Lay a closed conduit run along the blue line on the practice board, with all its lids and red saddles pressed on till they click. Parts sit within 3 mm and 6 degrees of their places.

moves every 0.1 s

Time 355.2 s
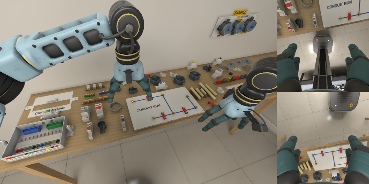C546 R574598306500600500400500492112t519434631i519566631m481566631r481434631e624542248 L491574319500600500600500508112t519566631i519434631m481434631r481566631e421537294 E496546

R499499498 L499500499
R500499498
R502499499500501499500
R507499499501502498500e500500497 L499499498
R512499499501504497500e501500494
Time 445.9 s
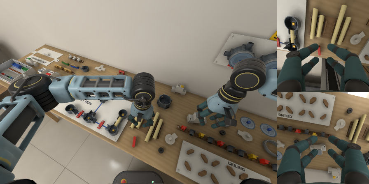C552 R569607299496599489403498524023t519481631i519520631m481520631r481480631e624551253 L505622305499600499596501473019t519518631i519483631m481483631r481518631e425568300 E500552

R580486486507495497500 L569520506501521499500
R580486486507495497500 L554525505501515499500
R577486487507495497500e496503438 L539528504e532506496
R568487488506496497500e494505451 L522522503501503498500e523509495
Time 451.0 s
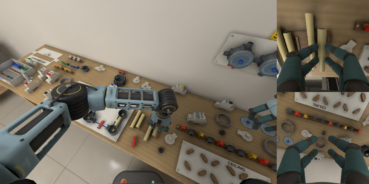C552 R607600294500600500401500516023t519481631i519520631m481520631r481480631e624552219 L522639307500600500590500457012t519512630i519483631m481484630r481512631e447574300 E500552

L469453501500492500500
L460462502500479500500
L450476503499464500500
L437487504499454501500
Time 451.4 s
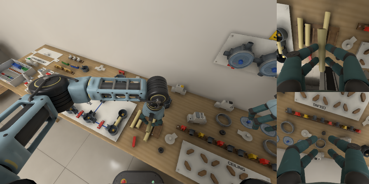C552 R607600294500600500401500516023t519481631i519520631m481520631r481480631e624552219 L511626308501600501597499475012t519512630i519483631m481484630r481512631e434569302 E500552

L426494505499449501500
L419497505499448501500
L415499505499448500500
L414500505499448501500
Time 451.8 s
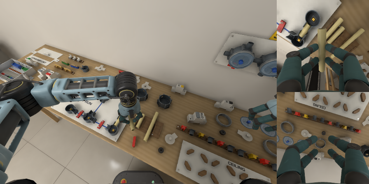C552 R607600294500600500401500516023t519481631i519520631m481520631r481480631e624552219 L486624310501600500594499533012t519512630i519483631m481484630r481512631e410569295 E500552

L418502504499447501500
L426504503499445501500
L436510503500451501500
L443518503500464501500
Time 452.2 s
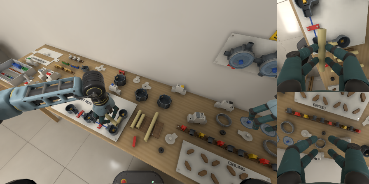C552 R607600294500600500401500516023t519481631i519520631m481520631r481480631e624552219 L461625312501600500559499581012t519512630i519483631m481484630r481512631e391568281 E500552

L454528502500479501500
L467536501500490501500
L480533500
L491521500
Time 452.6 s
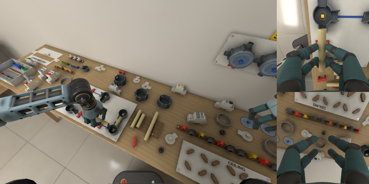C552 R607600294500600500401500516023t519481631i519520631m481520631r481480631e624552220 L449635313500600500543500590012t519512630i519483631m481484630r481512631e385569273 E500552

L496509500
hold
L500500498500500500500
hold
L500501499
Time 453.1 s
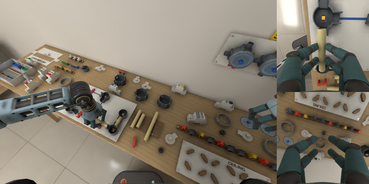C552 R607600294500600500401500516023t519481631i519520631m481520631r481480631e624552220 L448638313500600500542500591012t519512630i519483631m481484630r481512631e384569272 E500552

L500506500
L501512501500501499500
L501517500
L501518500
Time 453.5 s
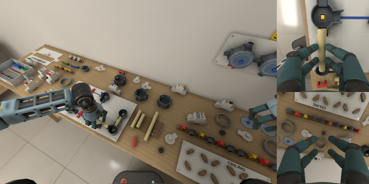C552 R607600294500600500401500516023t519481631i519520631m481520631r481480631e624552220 L448642313500600500543500590012t519512630i519483631m481484630r481512631e385571273 E500552

L500518499500500500500
L500515499
L499510499
hold
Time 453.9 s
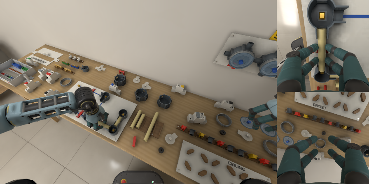C552 R607600294500600500401500516023t519481631i519520631m481520631r481480631e624552219 L448647313500600499543500590012t519512630i519483631m481484630r481512631e386573273 E500552

hold
hold
Lt500496499i500506498m500506498r500494498
L499500499t500499500i500499500m500499500r500500501
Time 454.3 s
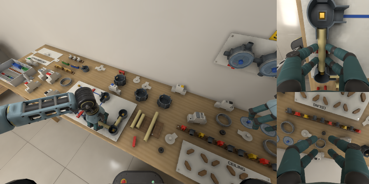C552 R607600294500600500401500516023t519481631i519520631m481520631r481480631e624552220 L448647313500600500543500590013t519512630i519483631m481483631r481512631e386573273 E500552

Lt500502500i500498500m500498500r500502500
L499498499t500504500i500496500m500496500r500504500
L499491499
L500480499i500498500m500498500
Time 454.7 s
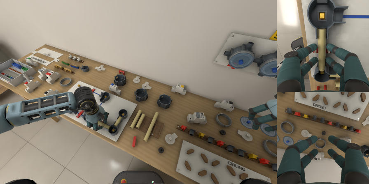C552 R607600294500600500401500516023t519481631i519520631m481520631r481480631e624552219 L448645313500600500543500590020t519516631i519479631m481480631r481516631e386573273 E500552

L501469498t500503500i500501500m500501500r500503500
L504461496r500503500
L515456491500502500500t500503500
L525457486500506500500
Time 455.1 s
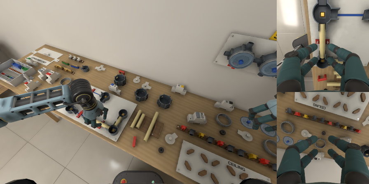C552 R607600294500600500401500516023t519481631i519520631m481520631r481480631e624552220 L451633312501600500544500590022t519519631i519480631m481481631r481519631e385569273 E500552

L533466483500521500500
L538477480499536500500
L546487476499548500500e526501529
L554494472500553500500e537504534
